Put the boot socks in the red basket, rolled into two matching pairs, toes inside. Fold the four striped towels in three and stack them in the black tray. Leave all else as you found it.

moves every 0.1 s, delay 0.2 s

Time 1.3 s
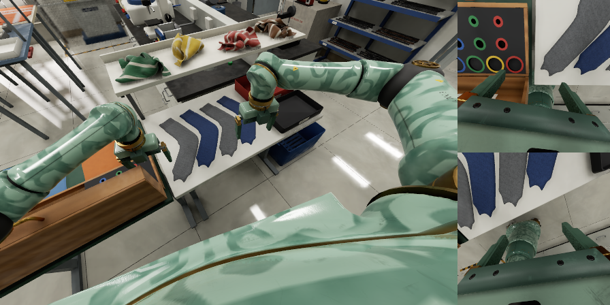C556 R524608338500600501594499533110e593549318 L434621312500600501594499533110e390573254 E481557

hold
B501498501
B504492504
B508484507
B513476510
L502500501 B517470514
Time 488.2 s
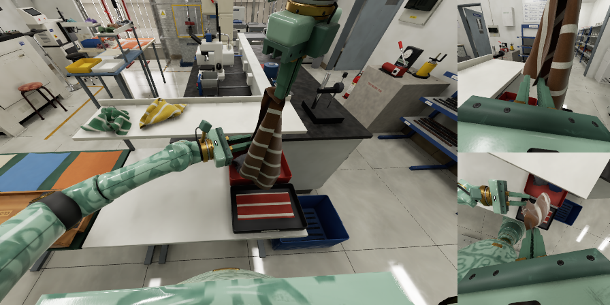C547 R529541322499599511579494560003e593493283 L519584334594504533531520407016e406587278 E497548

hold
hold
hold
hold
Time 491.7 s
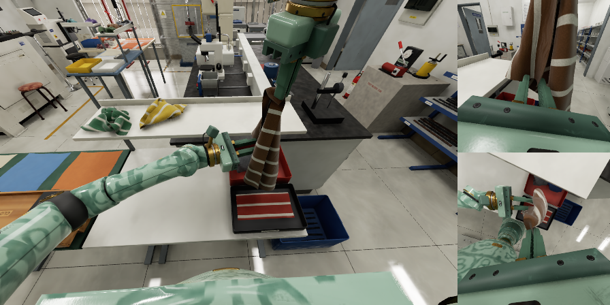C547 R529541322499599511579494560003e593493283 L524586332594504533531520407019e409588279 E497548

hold
hold
hold
hold
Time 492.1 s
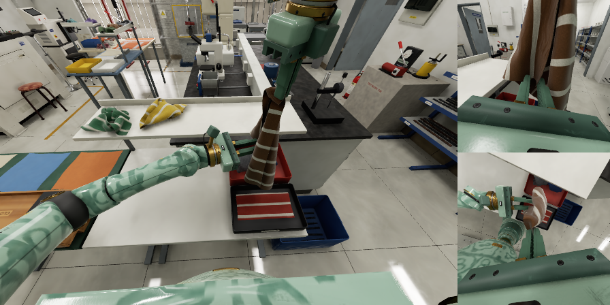C547 R529541322499599511579494560003e593493283 L524587332594504533531520407016e409588279 E497548

hold
hold
L500500500500500500503
hold
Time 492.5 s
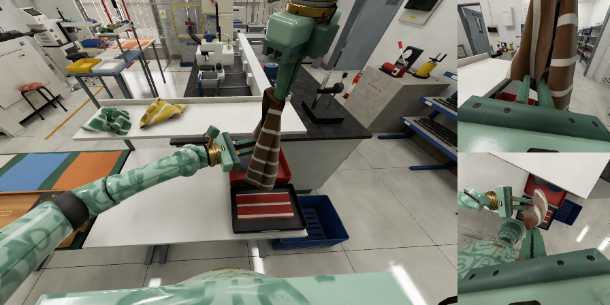C547 R529541322499599511579494560003e593493283 L524587332594504533531520407016e409588279 E497548

hold
L500499499
hold
hold
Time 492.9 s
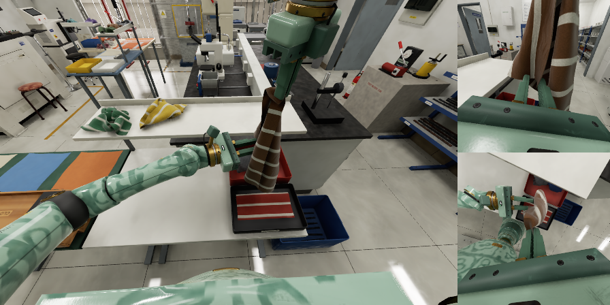C547 R529541322499599511579494560003e593493283 L524587332594504533531520407019e409588279 E497548

hold
hold
L500500500500500500497
hold
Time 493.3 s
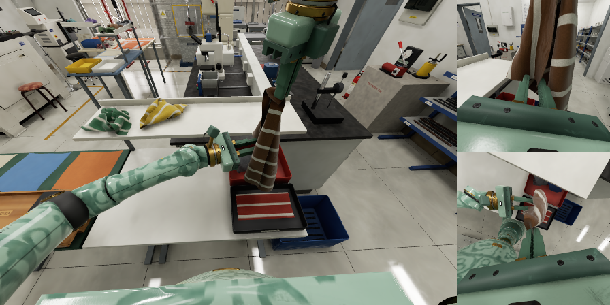C547 R529541322499599511579494560003e593493283 L524587332594504533531520407019e409588279 E497548

hold
L500499499
hold
hold
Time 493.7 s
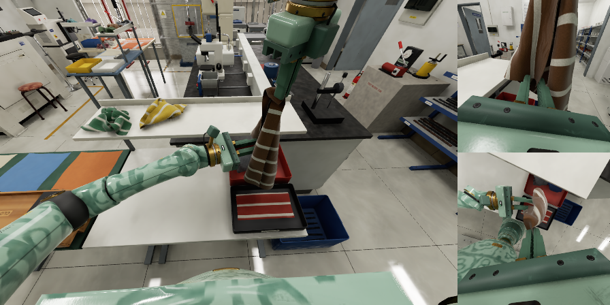C547 R529541322499599511579494560003e593493283 L524587332594504533531520407016e409588279 E497548

hold
L500500500500500500503
hold
L500500499500500500497
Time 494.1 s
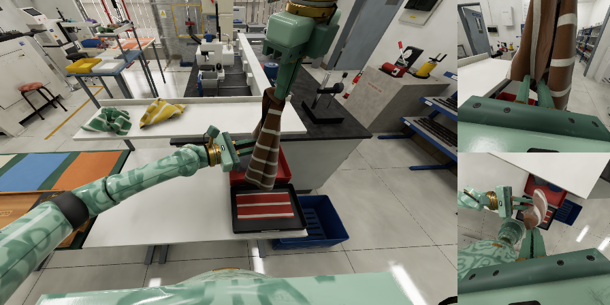C547 R529541322499599511579494560003e593493283 L524587332594504533531520407016e409588279 E497548

L500499499
hold
hold
hold
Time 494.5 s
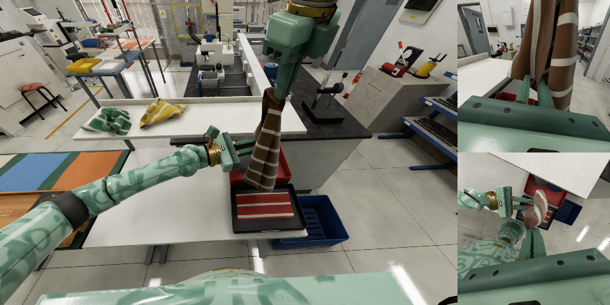C547 R529541322499599511579494560003e593493283 L524587332594504533531520407016e409588279 E497548

hold
L500500500501500500503
hold
L500500499500500500500
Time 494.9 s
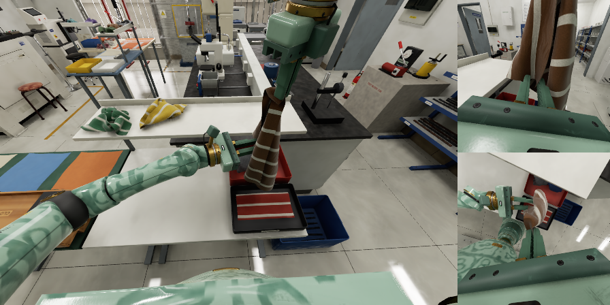C547 R529541322499599511579494560003e593493283 L524586332594504533531520407016e409588279 E497548

L500499499500500500497
hold
hold
hold
